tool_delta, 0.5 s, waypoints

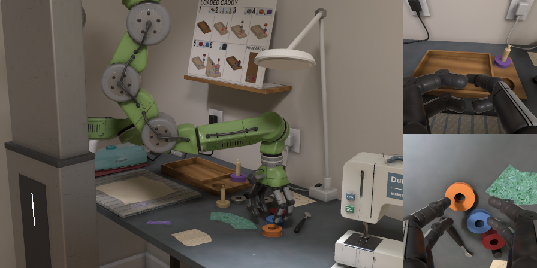R 194 617 1540, 0 100 1, -67 0 74, 56, tips 19 -36 146, 18 36 146, -18 36 146, -18 -36 146. L -61 536 1927, 68 44 59, 65 0 -76, 0, tips 0 0 147, 18 -11 108, -18 -11 108, -18 11 108. Base. Camera 665, 0 24 97, 100 0 0

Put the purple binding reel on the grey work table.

R410641459499500432501t500501500i500501500m500501500r500499500 L500500500t500501500i500500500m500500500r500500500 B500500500
